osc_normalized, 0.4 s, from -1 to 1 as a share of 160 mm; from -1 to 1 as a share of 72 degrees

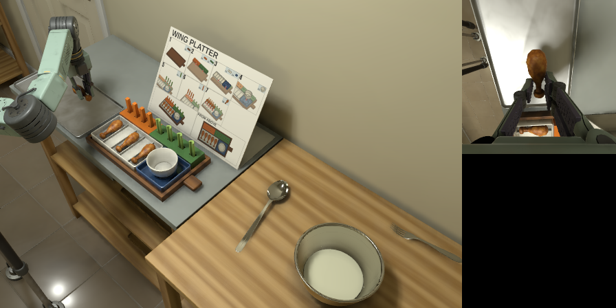R 575 -98 78, 0 0 -100, 100 -8 0, 21. Base. Camera 28 -1244 1035, 51 45 -74, 66 -75 0

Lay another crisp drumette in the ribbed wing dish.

[-0.131, -0.581, 0.041, -0.002, 0.000, -0.542, 0.71, 0.000, 0.000, 0.000]
